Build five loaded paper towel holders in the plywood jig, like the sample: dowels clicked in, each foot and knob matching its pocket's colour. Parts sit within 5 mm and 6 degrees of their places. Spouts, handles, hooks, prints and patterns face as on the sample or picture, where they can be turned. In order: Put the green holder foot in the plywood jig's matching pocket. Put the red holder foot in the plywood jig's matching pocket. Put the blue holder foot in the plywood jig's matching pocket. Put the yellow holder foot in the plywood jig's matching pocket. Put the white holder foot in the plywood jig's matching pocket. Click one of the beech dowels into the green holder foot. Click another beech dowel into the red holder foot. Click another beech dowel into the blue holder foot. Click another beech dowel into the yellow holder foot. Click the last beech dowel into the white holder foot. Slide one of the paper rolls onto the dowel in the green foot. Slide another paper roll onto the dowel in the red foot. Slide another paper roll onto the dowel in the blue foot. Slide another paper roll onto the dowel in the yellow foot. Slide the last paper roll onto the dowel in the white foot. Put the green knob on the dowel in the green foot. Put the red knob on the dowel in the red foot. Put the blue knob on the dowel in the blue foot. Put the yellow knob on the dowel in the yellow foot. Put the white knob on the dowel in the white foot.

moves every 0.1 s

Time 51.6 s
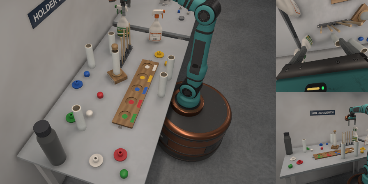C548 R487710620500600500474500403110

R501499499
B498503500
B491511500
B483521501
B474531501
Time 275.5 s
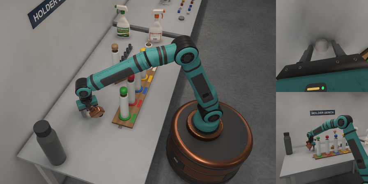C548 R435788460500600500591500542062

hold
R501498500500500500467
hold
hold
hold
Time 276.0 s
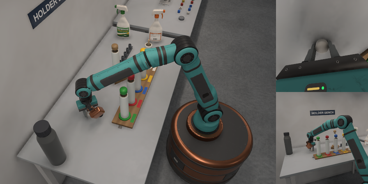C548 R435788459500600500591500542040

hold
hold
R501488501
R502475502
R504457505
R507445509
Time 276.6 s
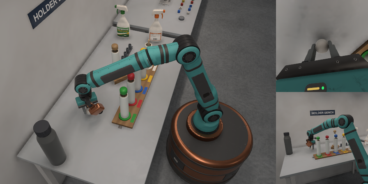C548 R435779460500600500591500542040

R511439515
R516439521
R521443529
R525448535
R529453541
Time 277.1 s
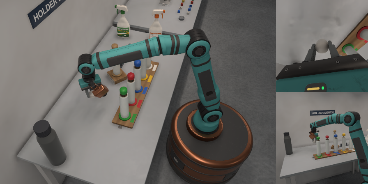C548 R443754472500600500591501542040

R532458544
R534464547
R535468549
R537472551
R537475552
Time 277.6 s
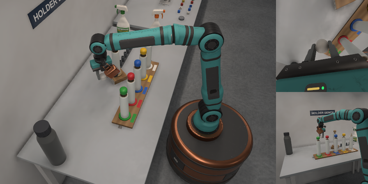C548 R458740493499600500591501542040

R538476553
R538477552
R538477552
R539477551
R539477551
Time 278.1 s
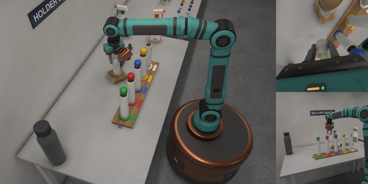C548 R475730515499600500591501542040

R540476551
R541477550
R541477549
R542477548
R543477547
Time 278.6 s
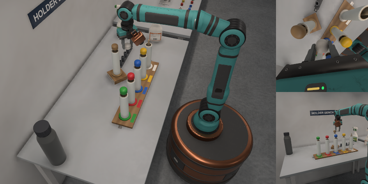C548 R493720537499600499591501542040

R545477546
R547477544
R549478543
R550479540
R548483537
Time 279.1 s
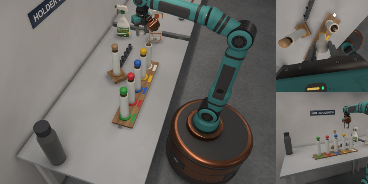C548 R514711556499600499591501542040

R544488533
R532499525
R520507516
R509511507
R504509502
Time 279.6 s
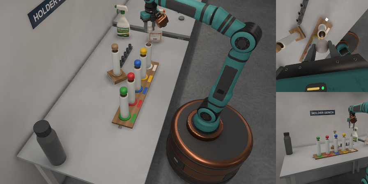C548 R525712565500600500591500542040

hold
hold
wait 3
R500499498
hold
hold
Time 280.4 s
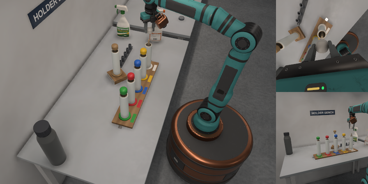C548 R525713564500600500591500542040

R501499499
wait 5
R501507501
R500515502
R500524502
R500527501
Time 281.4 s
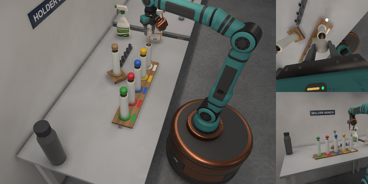C548 R524719565500600500591500542040

R501525500
R501521499
R501516499
R501512499
R501510499
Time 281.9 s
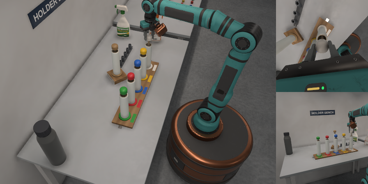C548 R524727565500600500591500542040

R501510499
R501512499
R501514500
R501518500
R500521500
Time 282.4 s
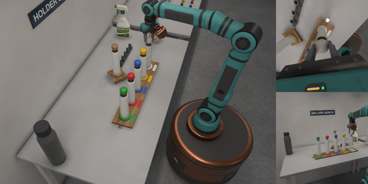C548 R525732565499600500591500542040

R500521499
R501518499
R501515500
hold
hold
hold
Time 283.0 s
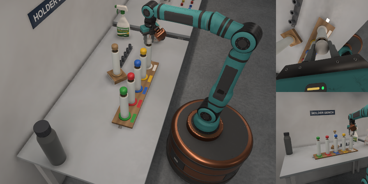C548 R525735565500600500591500542040

R501504499
R501500499
R501499499
R501499499500500500523
hold
hold
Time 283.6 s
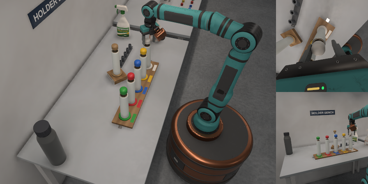C548 R524735565500600500591500542063

hold
hold
hold
R501492500
R501484500
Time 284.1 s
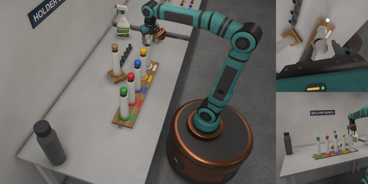C548 R524734565500600500591500542063

R501470500
R501459499
R501453499
R501452499
R501460499
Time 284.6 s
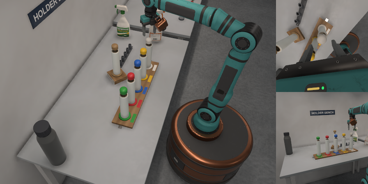C548 R525716565500600500591500542063

R500471499
R500484499
hold
hold
hold
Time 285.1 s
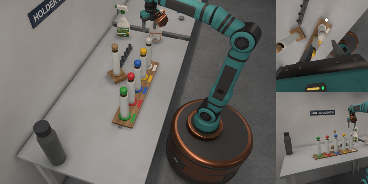C548 R524710565500600500591500542063

hold
hold
hold
hold
hold
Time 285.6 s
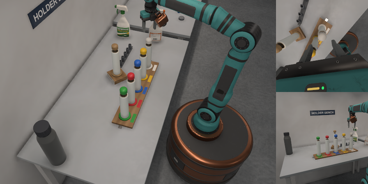C548 R524711565500600500591500542063

done
